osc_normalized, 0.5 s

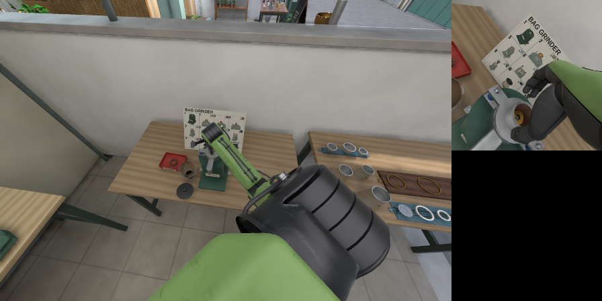R 533 -301 274, -4 -3 -100, 90 -43 -3, 63, tips 15 7 124, 24 84 125, 7 86 125, -10 42 60. Base. Head -40 53. Camera 107 -48 893, 46 -38 -80, -64 -77 0

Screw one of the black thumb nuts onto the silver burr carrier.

[-0.207, -0.242, 0.017, 0.007, -0.017, -0.335, 0.08, 0.000, 0.060, -0.001, 0.000, -0.062, 0.001, 0.000, -0.061, 0.001, 0.000, -0.010, 0.025, 0.000, 0.000, 0.000, 0.000, 0.000]
